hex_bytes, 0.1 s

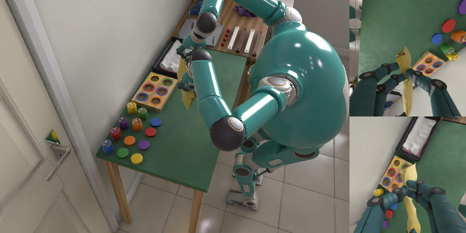R 55 757 979, -26 90 35, 96 21 18, 0, tips 0 -4 141, 12 4 143, -12 4 145. L 67 815 842, -10 92 37, -99 -6 -12, 3, tips 0 5 143, 12 -24 147, -12 -8 146. Base. Camera 1009, 1 76 65, 100 -1 0

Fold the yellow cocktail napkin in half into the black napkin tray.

89581A8138438487B1FFF80080080080080080080080080076C7B68467DF7B07B1FC5800800800800800800800800800800800800
